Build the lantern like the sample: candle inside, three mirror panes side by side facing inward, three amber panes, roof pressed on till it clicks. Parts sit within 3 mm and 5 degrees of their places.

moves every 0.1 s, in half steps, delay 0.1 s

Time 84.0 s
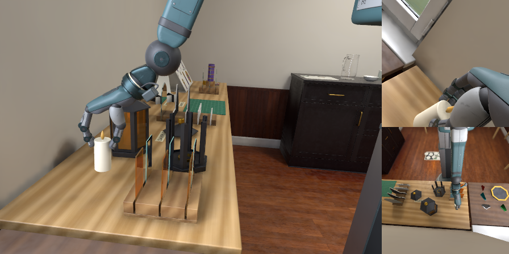C519 R453560393489599500401489500030t516525624i521569625m504571624e529432396

R500386500
R500386500
R500388500
R506394492501498499500
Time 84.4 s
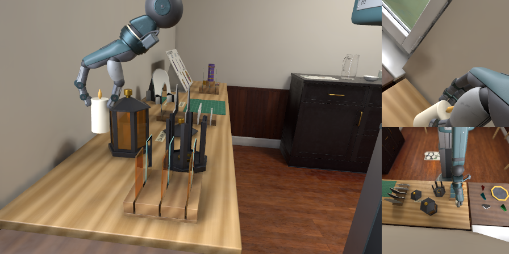C519 R453536393489599500401489500030t516525624i521569625m504571624e535412396

R517404478501496499500
R536432457500492500500
R556468431500488500500t500516496i500490498
R567494414500484500500
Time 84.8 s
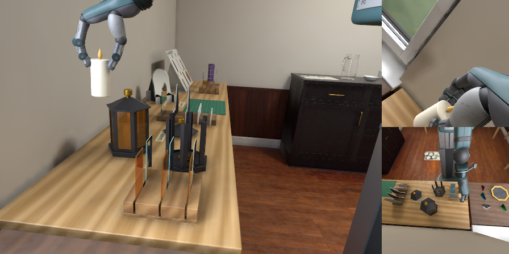C519 R457516388489599500401489497030t516525624i521569625m504571624e544396394

R570502409501482499500
R570502409500480497500
R572500407499480499500
R572500407500480500500
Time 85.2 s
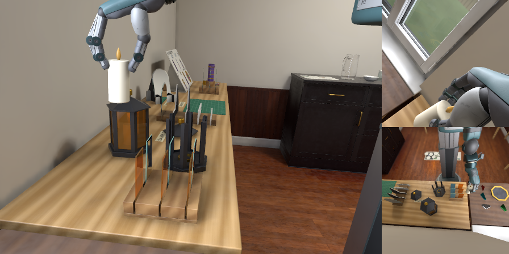C519 R471515370490599499402489484030t515525624i521569625m504571625e549390386

R572502407500478500500
R570502409500478500500
R573502409499478499500
R573500409499478499500
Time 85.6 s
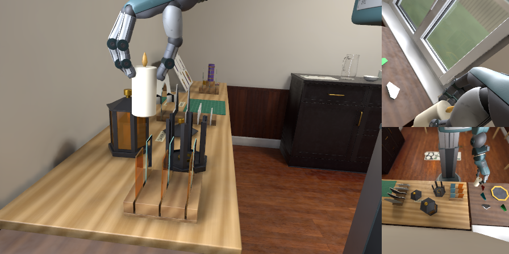C519 R486516352489599497406489469030t515525624i521569625m504571625e554387377

R572500407499476499500
R573500406500474500500
R572502407500474500500
R574502407499474499500
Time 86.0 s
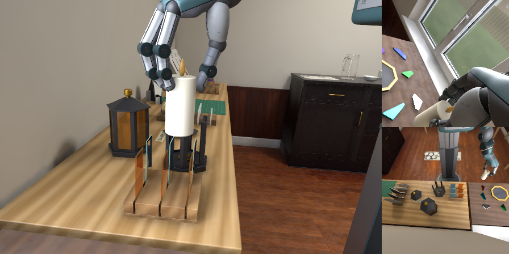C519 R503516331490599495414489451030t515525624i521569625m504571625e561385366

R574500407499474499500
R573500409499474499500
R573500409499474499500
R573500409499476499500
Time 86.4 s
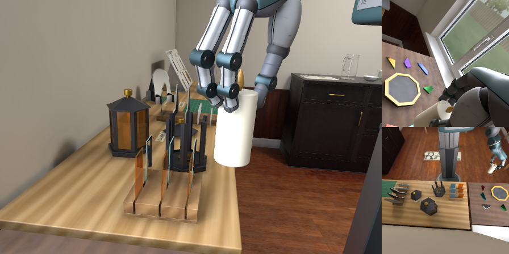C519 R516516314491599494423489438030t515525624i521569625m504571625e566385359

R570500412499476499500
R563500424500478500500
R550500440500484500500
R533500462499490499500
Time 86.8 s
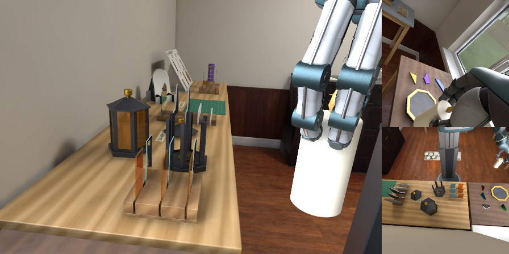C519 R530516297493599493434490425030t515525624i521569625m504571625e573386351

R516500482
hold
hold
hold
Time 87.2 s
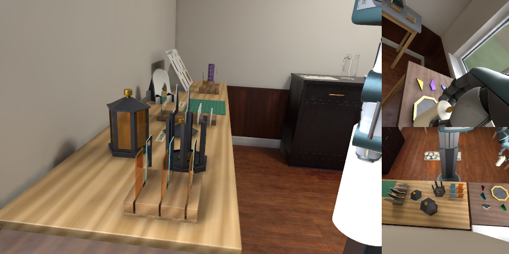C519 R534516292494599492438490422030t515525624i521569625m504571625e575386348

B498500497
B494500487
B487500472
R500498503 B480501457
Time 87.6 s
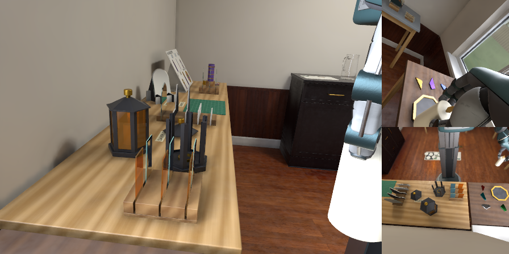C519 R533516294494599492436490424030t515525624i521569625m504571625e575386349

B474501446
B470502437
R501500501 B466502430
R500500503 B464502425
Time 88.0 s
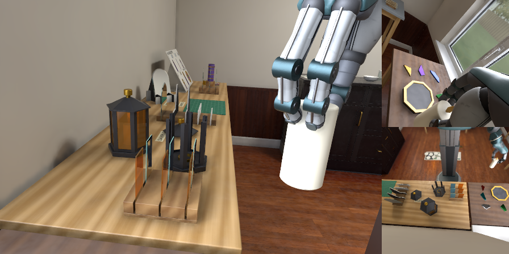C519 R528516310492599493424490436030t515525624i521569625m504571625e579386357

B464503425
B465503426
R499500501500500500500 B468502433
B471502442
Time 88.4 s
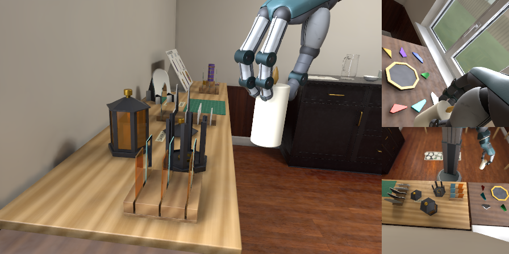C519 R527516334491599495412490454030t515525624i521569625m504571625e586386368

B476501451
R499500499 B482501463
B490501478
B496501489
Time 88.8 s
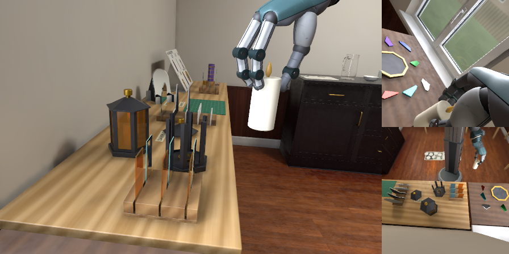C519 R529516346490599496407490466030t515525624i521569625m504571625e593386374

R499500499 B504500489
B513500477
R499500504 B521500459
B527499444
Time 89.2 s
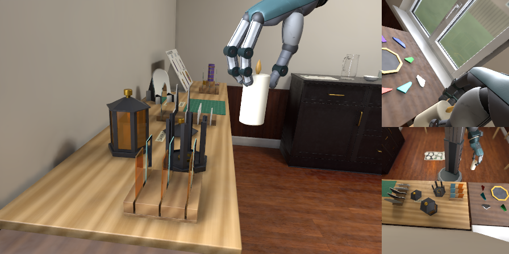C519 R525516354490599497405490470030t515525624i521569625m504571625e591386377

R497500506 B532498433
B536498428
B537498427
B536498427
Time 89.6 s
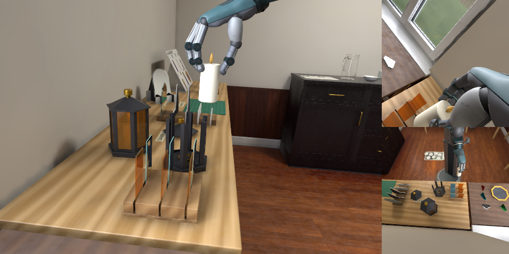C519 R508516394490599499401490491030t515525624i521569625m504571625e577386404

B534498431
B529498441
B523499454
B515499470
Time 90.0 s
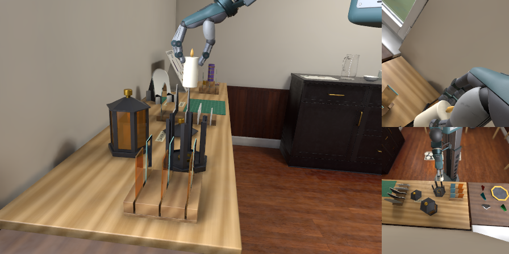C519 R502516426490599501401490508030t515525624i521569625m504571625e572386422

R501498496 B507500487
R500498494
R501498496
hold
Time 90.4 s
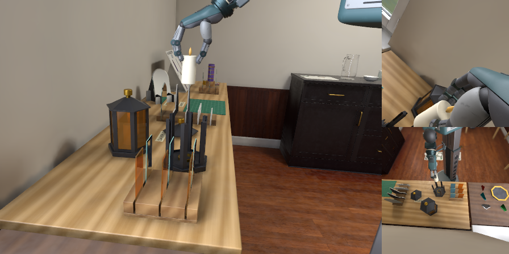C519 R501516433490599501401490511030t515525624i521569625m504571625e571386429

hold
hold
hold
R501522499
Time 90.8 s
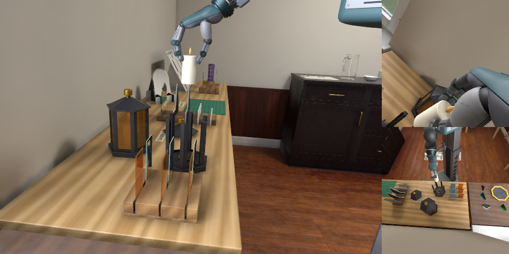C519 R501516433490599501401490511030t515525624i521569625m504571625e571386429

R500548500501498499500
R499574501503496497500
R497590500503496497500
R501598499503496497500
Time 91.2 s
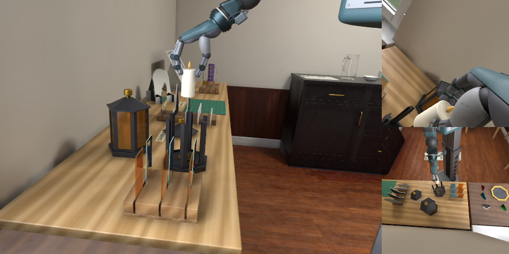C519 R501528433491600502401491509030t515525624i521568625m504571625e565393429

R501600499
R500596500
R501590501500500500500
R501588501
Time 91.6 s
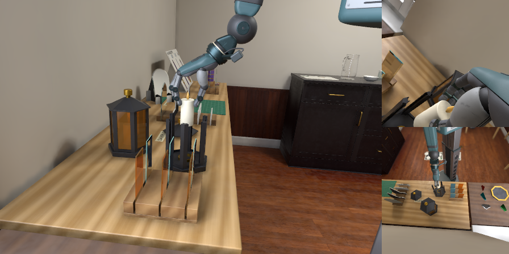C519 R501549433492600503401492508030t515525624i521568625m504571625e555410430

R501588501
R500576500
R500562500
R500544500
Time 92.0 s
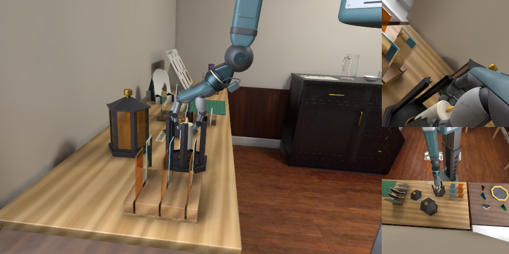C519 R501566433493600503401492508030t515525624i521568625m504571625e549427431

R503532500
R500524500
R500522500
R500514500
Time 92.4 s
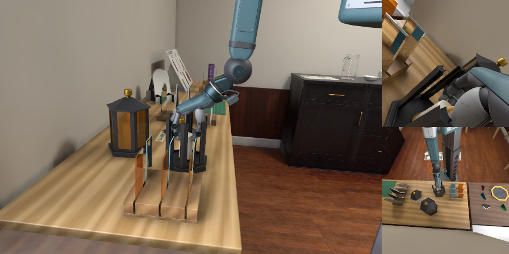C519 R501573433492600503401492508030t515524624i521568625m504571625e547435431

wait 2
Rt501512497i499492498m501495499
R500500500t500504500i500497500m500498500
R500498500t500499500i500501500m500501500
R500494500t500497500i500503500m500503500
